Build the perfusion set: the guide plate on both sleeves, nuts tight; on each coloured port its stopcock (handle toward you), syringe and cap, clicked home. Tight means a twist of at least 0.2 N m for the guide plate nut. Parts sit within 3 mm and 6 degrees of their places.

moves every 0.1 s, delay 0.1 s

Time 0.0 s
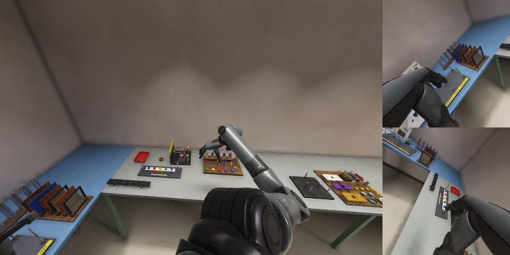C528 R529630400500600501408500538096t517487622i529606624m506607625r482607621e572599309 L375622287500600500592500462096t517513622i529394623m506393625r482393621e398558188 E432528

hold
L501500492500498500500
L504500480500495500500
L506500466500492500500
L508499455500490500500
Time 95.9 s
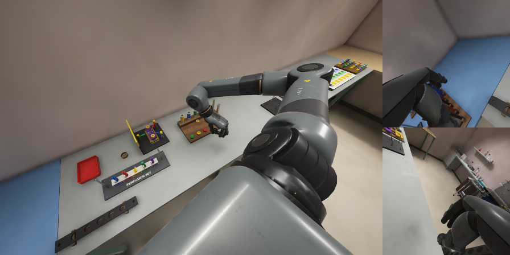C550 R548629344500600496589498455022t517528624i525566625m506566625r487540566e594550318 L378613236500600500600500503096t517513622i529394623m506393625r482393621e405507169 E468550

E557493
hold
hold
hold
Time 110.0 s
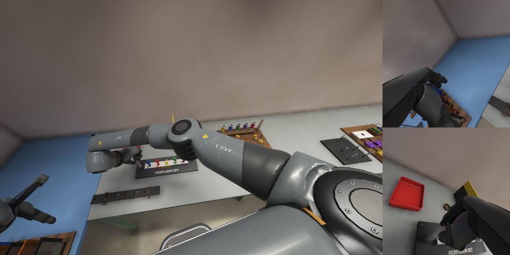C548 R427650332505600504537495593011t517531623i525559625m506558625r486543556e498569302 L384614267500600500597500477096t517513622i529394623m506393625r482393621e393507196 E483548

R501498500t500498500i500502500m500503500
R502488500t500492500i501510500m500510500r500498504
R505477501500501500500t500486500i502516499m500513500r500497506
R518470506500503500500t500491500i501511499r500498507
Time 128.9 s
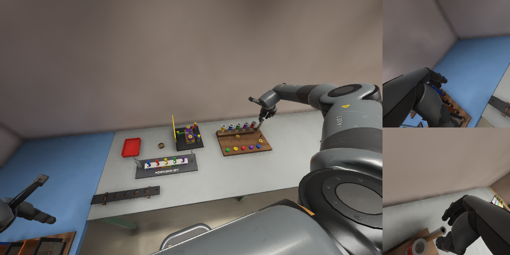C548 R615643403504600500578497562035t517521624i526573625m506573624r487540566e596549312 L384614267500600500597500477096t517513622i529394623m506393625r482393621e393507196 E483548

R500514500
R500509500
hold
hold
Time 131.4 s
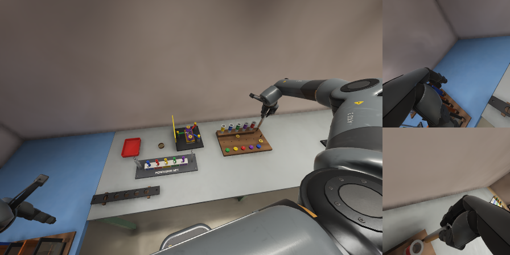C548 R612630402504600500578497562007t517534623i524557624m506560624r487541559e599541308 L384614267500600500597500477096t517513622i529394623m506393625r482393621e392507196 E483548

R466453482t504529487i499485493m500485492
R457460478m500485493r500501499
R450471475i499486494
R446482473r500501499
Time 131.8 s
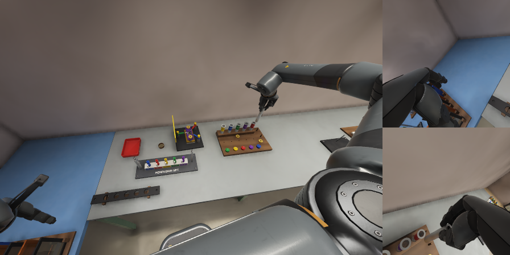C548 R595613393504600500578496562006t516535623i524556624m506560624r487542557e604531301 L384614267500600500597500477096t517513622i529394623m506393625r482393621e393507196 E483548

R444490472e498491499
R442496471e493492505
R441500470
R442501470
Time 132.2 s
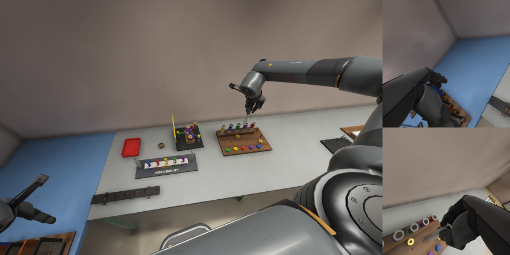C548 R574610382504600500578497562006t516535623i524556624m506560624r486543556e603528300 L384614267500600500597500477096t517513622i529394623m506393625r482393621e393507196 E483548

R442500470
R443500470
R443500471
R443500471e470499524
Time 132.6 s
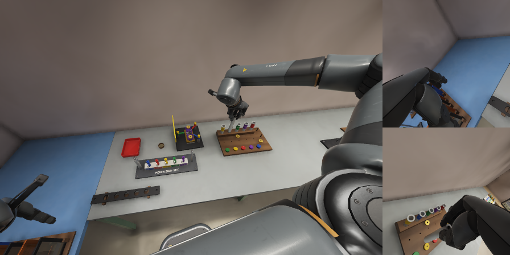C548 R546610368504600500578497562006t516535623i524556624m506560624r486543556e594528309 L384614267500600500597501477096t517513622i529394623m506393625r482393621e393507196 E483548

R442500471e467498524
R443500471e462501524
R444501471
R445503472500500499500
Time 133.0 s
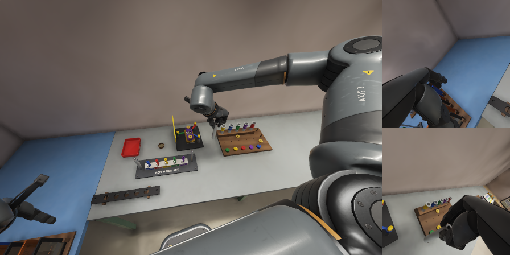C548 R522611355504600500578497562006t516535623i524556624m506560624r486543556e579528319 L384614267500600500597500477096t517513622i529394623m506393625r482393621e393507196 E483548

R449505474
R456506477
R466507482
R477509488
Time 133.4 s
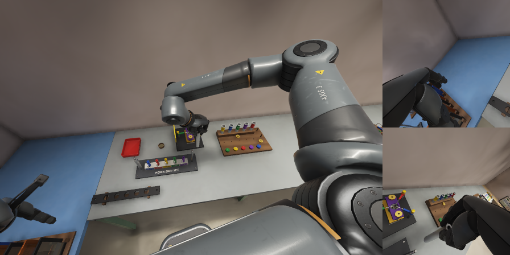C548 R503614345505600500579497562006t516535623i524556624m506560624r486543556e561532326 L384614267500600500597500477096t517513622i529394623m506393625r482393621e393507196 E483548

R488507493
R496503498
R500501500500499501500t505528488m500484492
hold
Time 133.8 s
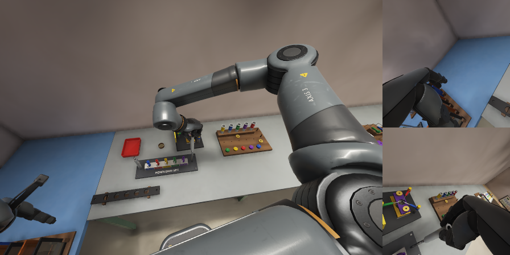C548 R499616343504600500578497562006t517535623i524556624m506560624r486543556e558534326 L384614267500600500597500477096t517513622i529394623m506393625r482393621e393507196 E483548

hold
R500499500
R500500500
R500504501499500499500
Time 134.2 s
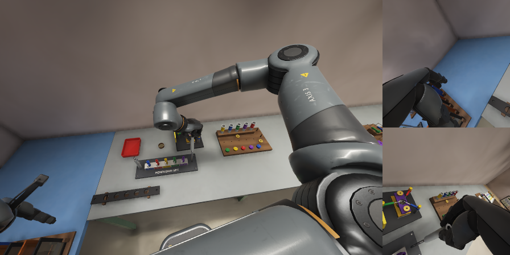C548 R499615343504600500578497562006t517535623i524556624m506559624r486543556e558534326 L384614267500600500597500477096t517513622i529394623m506393625r482393621e393507196 E483548

R500509502
R500510501
R500508500
R500508500
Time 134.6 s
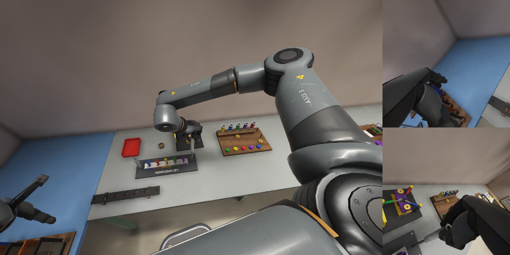C548 R499619343505600499578497563006t517535623i524556624m506559624r486543556e557536327 L384614267500600500597500477096t517513622i529394623m506393625r482393621e393507196 E483548

R500508500
hold
hold
hold
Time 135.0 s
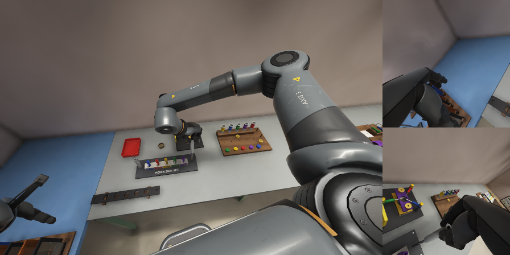C548 R499621344505600499578497562006t517535623i524556624m506559624r486543556e556537327 L384614267500600500597500477096t517513622i529394623m506393625r482393621e393507196 E483548

hold
hold
R501500499
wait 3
R500509500
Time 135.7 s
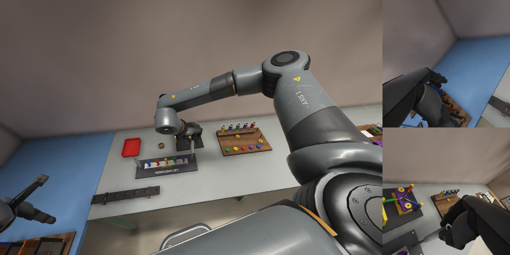C548 R499622343505600499578497563006t517535623i524556624m506559624r486543556e556537327 L384614267500600500597500477096t517513622i529394623m506393625r482393621e393507196 E483548

R500519500
R500527500
R500531500
R501533499
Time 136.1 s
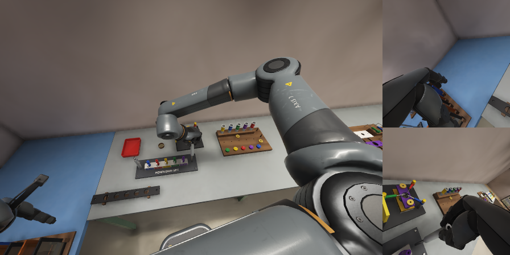C548 R499632343505600498578497562006t517535623i524556624m506559624r486543556e554543328 L384614267500600500597500477096t517513622i529394623m506393625r482393621e393507196 E483548

R501532499
R500528499
R500524500
R500518500
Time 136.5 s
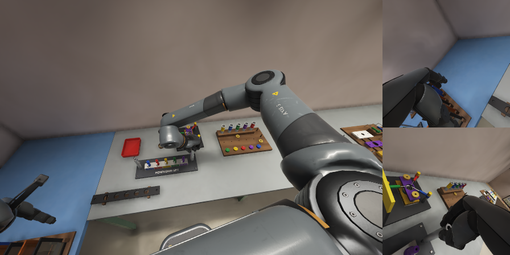C548 R499645343505600498578497562006t517535623i524556624m506559624r486543556e551550328 L384614267500600500597500477096t517513622i529394623m506393625r482393621e393507196 E483548

R500512500
R501510499
R501508499
R500505500
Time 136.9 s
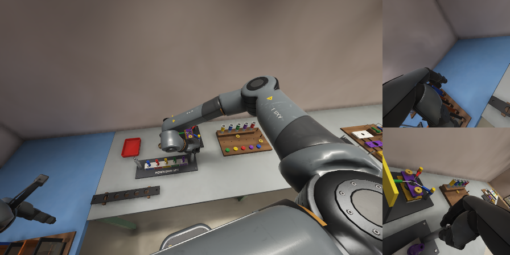C548 R499650343505600498578497562006t517535623i524556624m506559624r486543556e549553328 L384614267500600500597500477096t517513622i529394623m506393625r482393621e393507196 E483548

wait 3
Rt503521492i499489496m500488494
Rt501507498i500496499m500496498
Rt500499500i500501500m500501500
Rt500499500i500501500m500501500
Rt500499500i500502500m500502500
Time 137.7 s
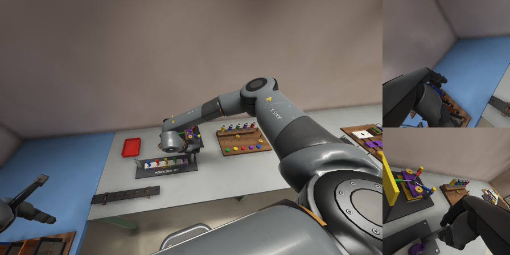C548 R499650344505600499578497562010t517533623i524558624m506561624r486543556e549554328 L384614267500600500597500477096t517513622i529394623m506393625r482393621e393507196 E483548

R500499500t500498500i500502500m500502500
R500489500500499500500t500495500i501507500m500505500r500499502
R499478500500497500500t500489500i501512500m500511500r500499505
R497471499500489500500i501511500m500509500r500499505
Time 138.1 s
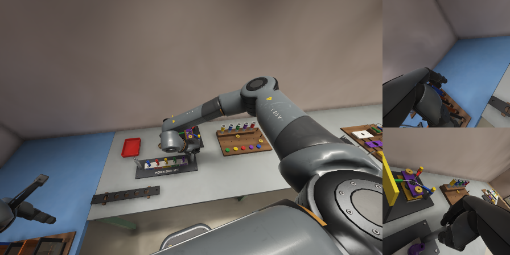C548 R499647343505600499577497563018t517529623i525563624m506565625r487542558e551551328 L384614267500600500597500477096t517513622i529394623m506393625r482393621e393507196 E483548

R495470498500480501500i501507500r500499506
R493475499500475501500r500499505
R493483498499474501500r500499504
R493489498499474501500
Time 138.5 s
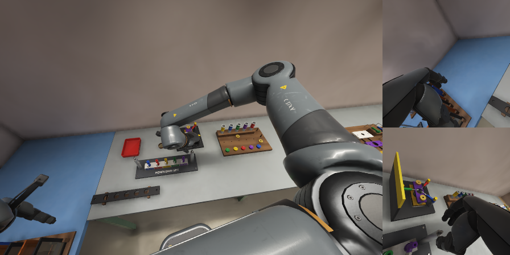C548 R496636343504600500555498583035t517521623i526572624m506573625r487540565e555540328 L384614267500600500597500477096t517513622i529394623m506393625r482393621e393507196 E483548

R493493499499473501500r500500501
R493496499499473502500
R493498498499473502500
R493500498499473501500
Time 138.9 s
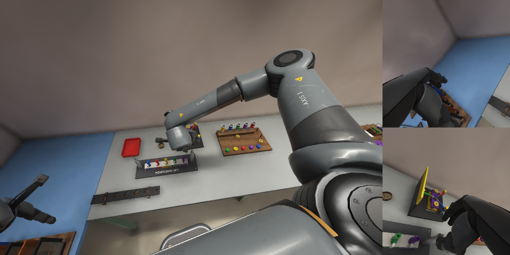C548 R493633342502600501518499598035t517521623i526572624m506573625r487540566e562535326 L384614267500600500597500477096t517513622i529394623m506393625r482393621e393507196 E483548

R493501498499473501500e512490496
R493503498499474502500e512491496
R493504498499474502500
R493505499499475501500
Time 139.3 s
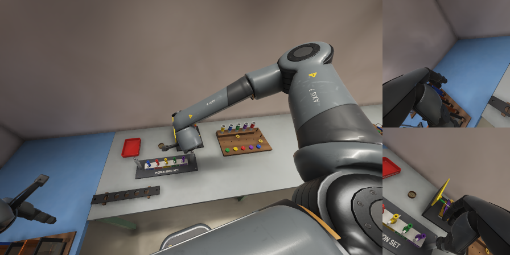C548 R490634341501600501477500597035t517521623i526572624m506573625r487540566e567532324 L384615267500600500597500477096t517513622i529394623m506393625r482393621e392508196 E483548

R493507499499476501500
R495509499499481501500
R497510499499487501500
hold
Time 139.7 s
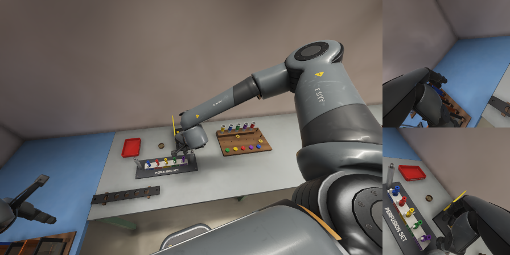C548 R487637341500600500447500585035t517521623i526572624m506573625r487540566e568532324 L384614267500600500597500477096t517513622i529394623m506393625r482393621e392508196 E483548

R500502500500498500500
hold
hold
R500504499t500502500i500498500m500497500
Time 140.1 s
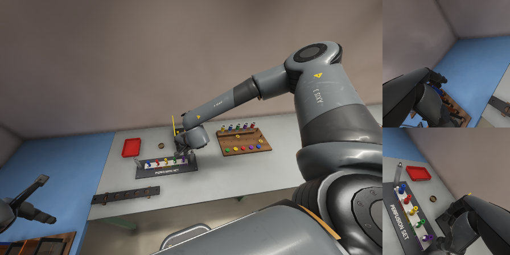C548 R487638341500600500444500583035t517521623i526572624m506573625r487540566e569532324 L384614267500600500597500477096t517513622i529394623m506393625r482393621e392508196 E483548

R500509499t500504500i500496500m500495500
R500509500t500504500i500496500m500495500
R500507500t500504500i500496500m500496500
R500511500t500503500i500497500
